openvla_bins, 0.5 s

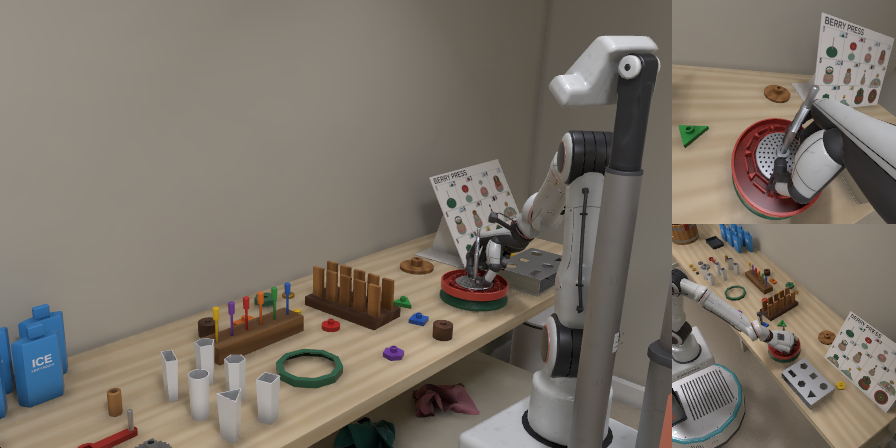R 379 159 1862, -35 91 23, -17 -30 94, 16, tips 26 40 154, 27 92 157, 9 63 90, -14 60 80, -31 59 73. Base. Camera 734, 2 -96 -29

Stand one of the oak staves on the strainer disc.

128 115 124 128 128 128 34 127 128 128 127 128 128 128 127 136 128 126 135 129 127 135 128 128 128
